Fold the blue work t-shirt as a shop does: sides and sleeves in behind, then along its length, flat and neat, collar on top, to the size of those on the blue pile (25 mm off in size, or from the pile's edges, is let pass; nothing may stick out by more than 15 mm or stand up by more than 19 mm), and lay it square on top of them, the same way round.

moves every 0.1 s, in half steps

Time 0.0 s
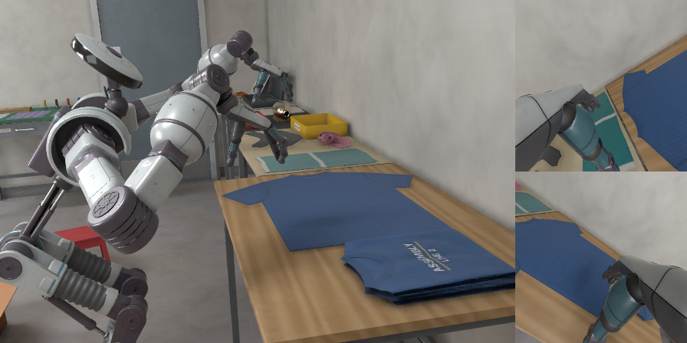C517 R495596589500600500598500521119t521486652i530630654m506630655e424602496 L513578752500600500402500480119t522514652i530370654m506370654e411580812

hold
R506500493500502500500
R515502485500506500500
R527502473500512500500
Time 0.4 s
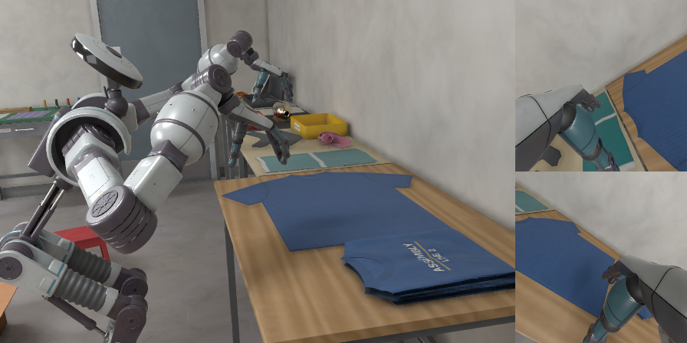C517 R497597587500600500598500518119t521486652i530630654m506630655e424601496 L513578752500600500402500480119t522514652i530370654m506370654e411580812

R537502460500518500500
R546504451500522500500
R552504444500524500500
R554504443499526498500
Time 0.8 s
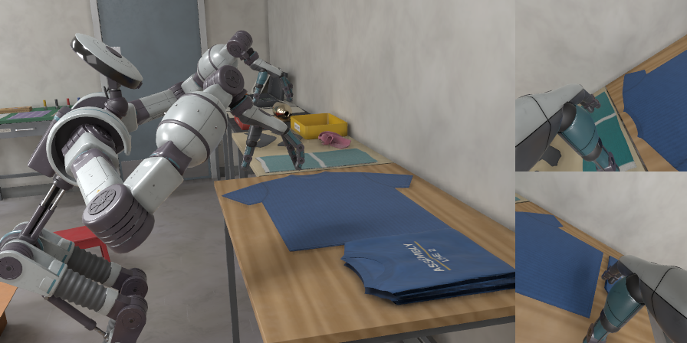C517 R508597576500600501600500501119t521486652i530630654m506630655e422600495 L513578751500600500402500480119t522514652i530370654m506370654e411580812

R555504443499526498500
R555504443499526498500
R555506441498526501500
R555506441498526501500
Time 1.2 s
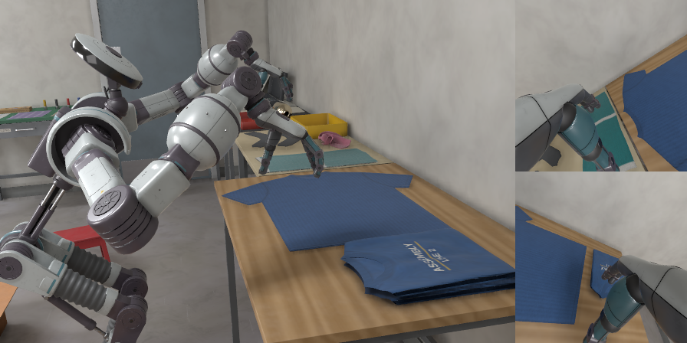C517 R520598564499600501598501482119t521486652i530630654m506630655e424601496 L513578751500600500402500480119t522514652i530370654m506370654e411580812

R555504443499526498500
R555504443499526498500
R555504443497526499500
R555506443497526499500
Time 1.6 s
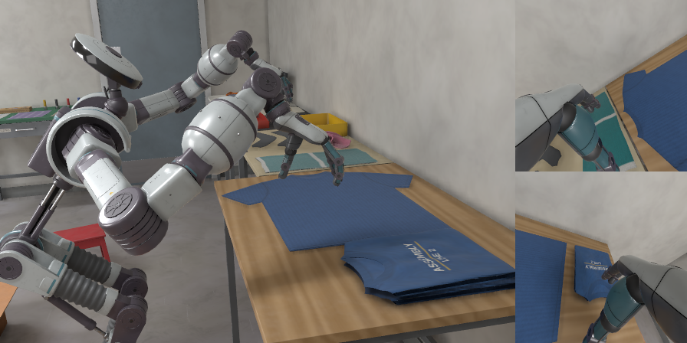C517 R532599551499600501593501463119t521486652i530630654m506630655e429604499 L513578751500600500402500480119t522514652i530370654m506370654e411580812

R555504443497526499500
R555504443497526499500
R555504443497526499500
R554506445499524498500
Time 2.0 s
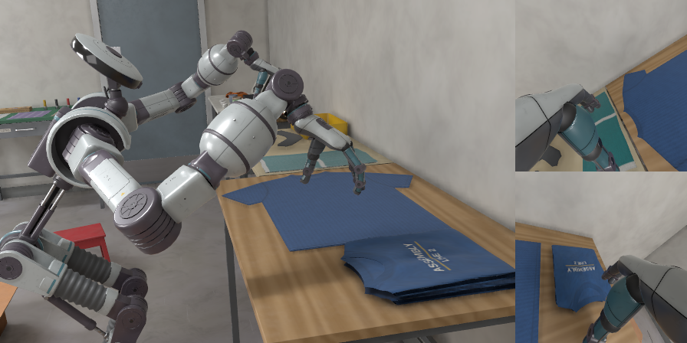C517 R544600538499600501584501446119t521486652i530630654m506630655e436605503 L513578751500600500402500480119t522514652i530370654m506370654e411580812

R550504449499522498500e520488511
R539504459497520499500
R527500468497516499500
R519502483
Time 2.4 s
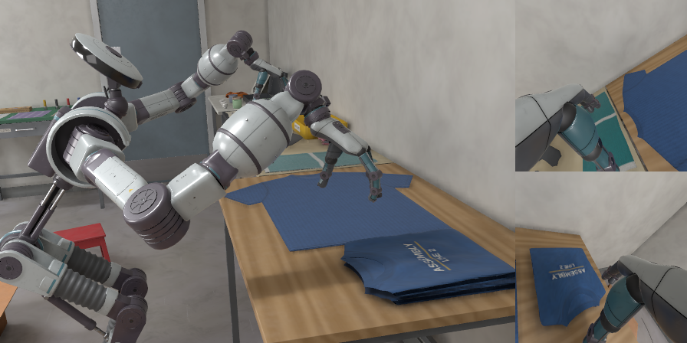C517 R551601530499600501576501436119t521486652i530630654m506630655e440604506 L513578752500600500402500480119t522514652i530370654m506370654e411580812

R508500494
hold
hold
R496500506499498498500t500502501i500498501m500498500 L496504491t500498501i500502501m500502500
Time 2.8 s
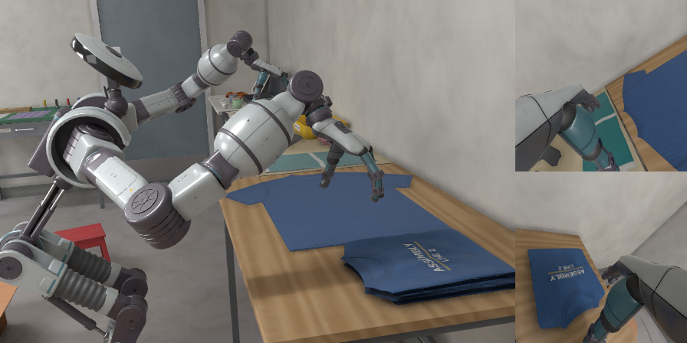C517 R552601530500600500577500436119t521486652i530630654m506630655e441604506 L513578751500600500402500480119t522514652i530370654m506370654e411580812

R494500511500494500500t500505501i500495501m500494500 L492510482500498500500t500495501i500505501m500506500
R489502516500488500500t500508501i500492501m500491500 L486516469t500492501i500508501m500509500
R486502522500484500500t500510501i500490500m500489500 L483520462500496500500t500490501i500510500m500511500
R483504525500484500500t500511500i500490500m500489500 L478526455500496500500t500489500i500510500m500511500
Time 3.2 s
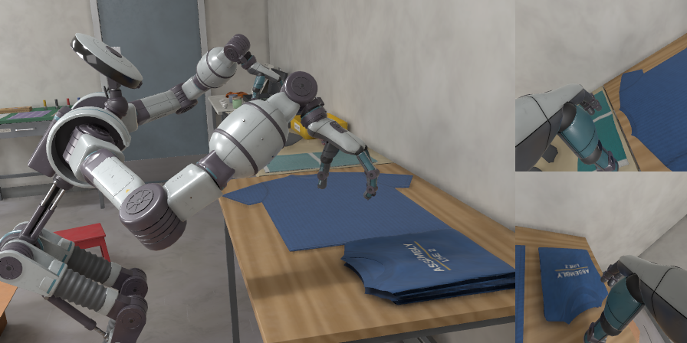C517 R549601534500600500582500443103t522496653i530619655m506620654e438604504 L510582744500600500403500477103t522504653i530381655m506380654e412581811

R481506526500482500500t500511500i500490500m500489500 L477528453500496500500t500489500i500510500m500511500
R482506528502480499500t500511500i500490500m500489500 L476530451500496500500t499489500i500510500m500511500
R482508528502480499500t500511500i500489500m500489500 L476530451500494500500t499489500i500511500m500511500
R481510526501480502500t500511500i500489500m500489500 L477532453t500489500i500511500m500511500
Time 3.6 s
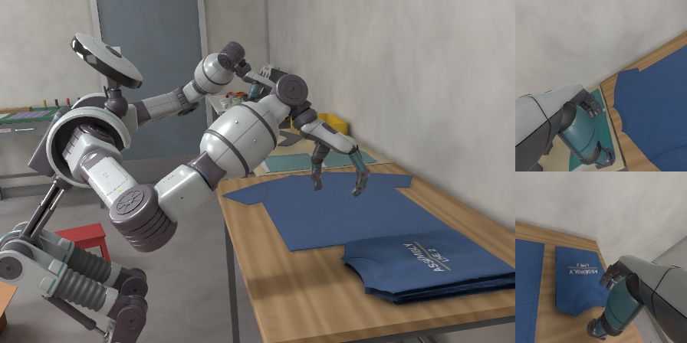C517 R545603540500600499590500455076t522510653i530606655m506606654e434603501 L505588734501600500403501474076t521490653i530394655m506394654e414583810

R481512526501480502500t500511500i500489500m500489500 L477532453499496503500t500489500i500511500m500511500e516506491
R481514526502480499500t500510500i500489500m500489500 L475534454499496503500t500490500i500511500m500511500e514502492
R482516523502480499500t500509500i500489500m500489500 L474534457500496500500t500491500i500511500m500511500
R482516523503480501500t500509500i500489500m500488500 L475534459500494500500t500491500i500511500m500512500
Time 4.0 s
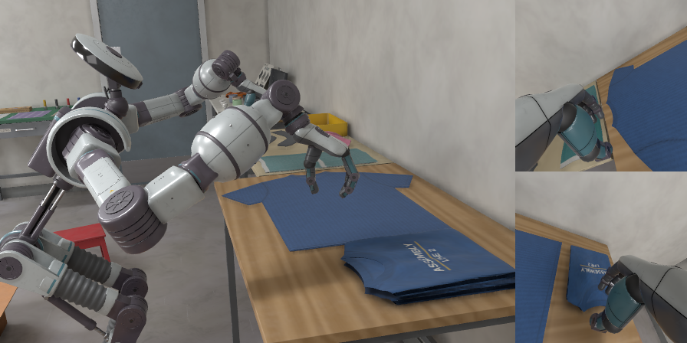C517 R541606545500600500595500470051t522521653i530592655m506593655e429603498 L499596724501600500404501471051t521479653i530408655m506408655e417585808

R483518525501480502500t500509500i500489500m500488500 L475534459t500491500i500511500m500512500
R483518525500480500500t500509500i500494500m500495500 L477536458501496502500t500491500i500506500m500505500e518502487
R482520523502480499500t500508500i500495500m500495500 L476538460501496502500t500492500i500505500m500504500e508480494
R481520522502480499500t500506499i500494499m500497499 L476536460500496500500t501493498i500507498m500503499e508482494
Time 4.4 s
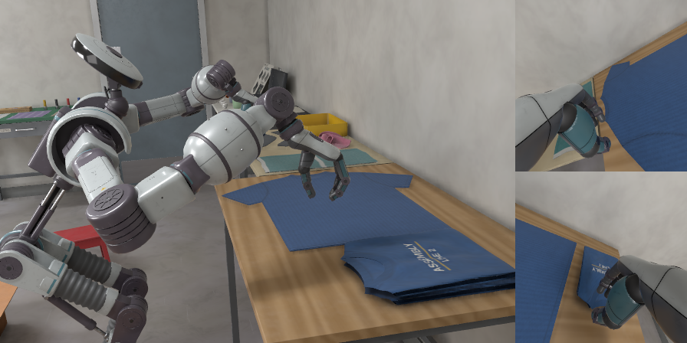C517 R537610551500600500599500484032t522531653i530584655m506584655e423601495 L494604715500600501405500468032t521469653i530416655m506416655e421584806

R481522522502480499500t500499500i500498500m500498500 L474536461500494500500t500501500i500502500m500502500e516498491
R483522521501480502500t500501500 L475540463498494501500t500499500e512490492
R484524523501480502500t500508499i500496499m500498500 L476540465498496501500t500493499i500503499m500502499e512484488
R483526521502482499500t501519495i500489497m500494498 L476536467500496500500t502481495i500512497m500506498e513484490
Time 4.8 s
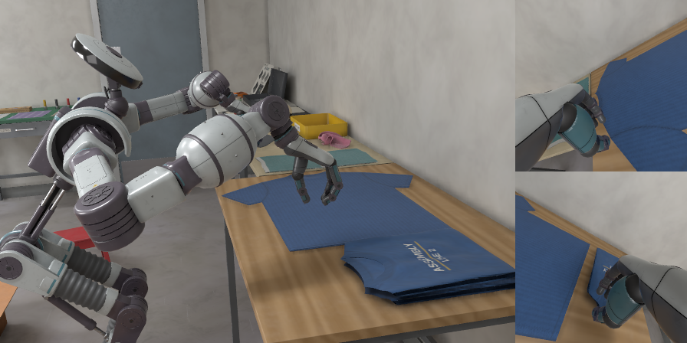C517 R533615555500600499600500499024t522536653i530579654m506581654e419598493 L489612707500600500407500464024t522464652i530420654m506419654e423582804

R483526521502480499500t500501500i500500499m500499500 L474538466500496500500t500500501i500499500m499500500e514476487
R483526521501480502500t500494501i500505501m500502500 L472538466500496500500m500498501e516482486
R482528519501480502500m500504501 L475540467500496500500t499510503e522500481
R483530521502480499500 L475542469499496503500e522500481
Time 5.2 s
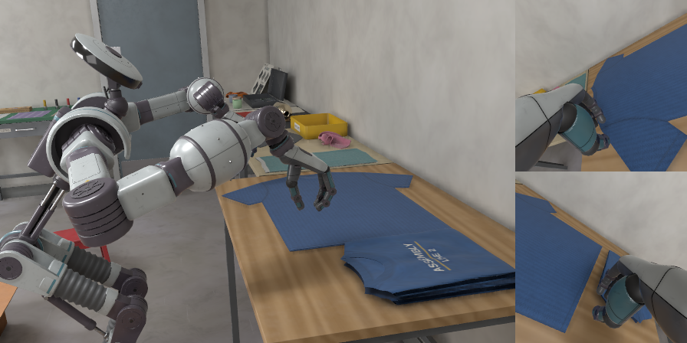C517 R529621560500600499599501514027t522534653i530582654m506582654e414594491 L483621700501600500408501461027t521465654i530418654m506418654e427579801

R482528519502480499500 L475542469499496503500e521486482
R482528519502482499500 L472542471e520490480
R483530516500482500500 L473542473
R484536518501482502500 L474544472e521514484
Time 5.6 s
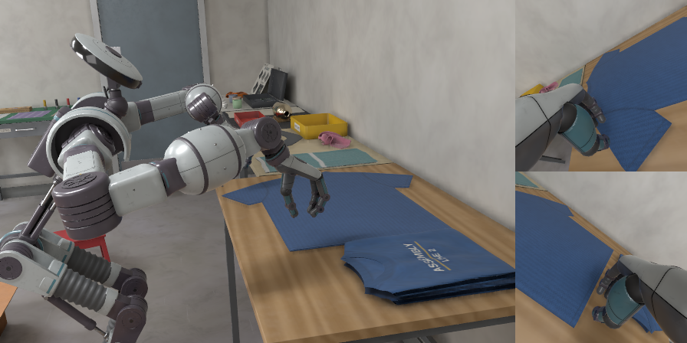C517 R526628564500600499596500528028t522534653i530582654m506582654e409590489 L478630694500600500408500460027t521466653i530418654m506418654e432579797

R486544517503484501500 L475546474e520490480
R485550515502486499500 L473548475e521490478
R482554514500486500500 L473546475e523510477
R484554514500486500500 L475546478e522526480
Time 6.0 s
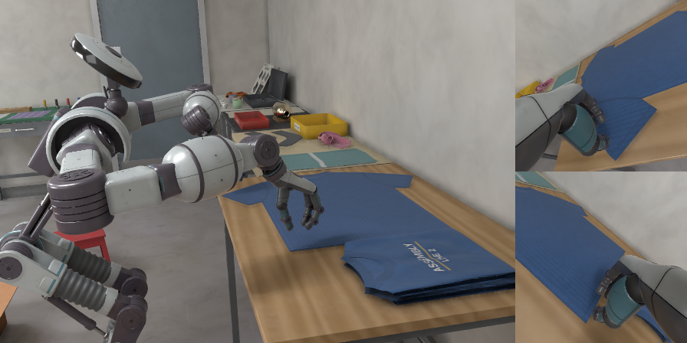C517 R522639567500600500592500538028t522534653i530582654m506582654e407587488 L472640688500600500408500460027t521466653i530418654m506418654e436579792

R489550514502486499500 L479540483e518524481
R491540510502490499500 L484532488
R492528506500494500500 L487522490
R495512502500496500500 L493512494
